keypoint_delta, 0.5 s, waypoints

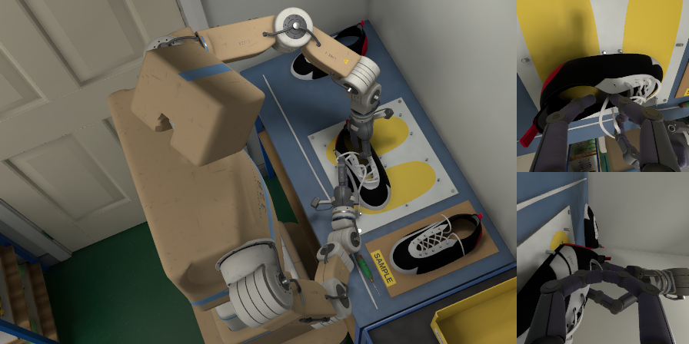R 36 1566 742, 3 -1 100, -7 -100 -1, 0, tips 0 -7 131, 0 5 132. L 84 1586 776, -4 98 -21, 33 -19 -92, 21, tips 0 19 146, 0 -18 146. Base. Camera 1660, -11 90 41, 99 12 0

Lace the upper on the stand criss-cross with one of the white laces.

R500497500500501500500501500t500506496i500489493 L500500500498501504501499496t500500500i500500500 B500500500
